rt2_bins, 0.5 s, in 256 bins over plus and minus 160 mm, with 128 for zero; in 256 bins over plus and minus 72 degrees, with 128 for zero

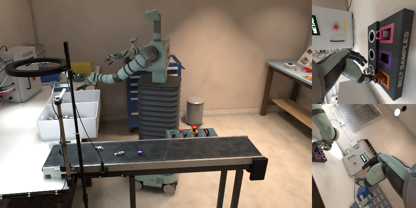R 501 -181 1148, 62 26 -74, 52 57 64, 20, tips 13 17 104, 12 62 105, 5 37 62. L 632 194 951, 6 63 -78, -100 8 -1, 37, tips 13 -14 105, 20 -64 105, 5 -64 105. Base. Camera -352 2102 1754, 15 -91 -39, -99 -17 1

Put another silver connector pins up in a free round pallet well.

0 128 128 128 128 128 128 193 128 128 128 128 128 128 128 128 128 127 97 173 118 117 118 136 128 128 128 128 128 128 128 128 128 128 128 128
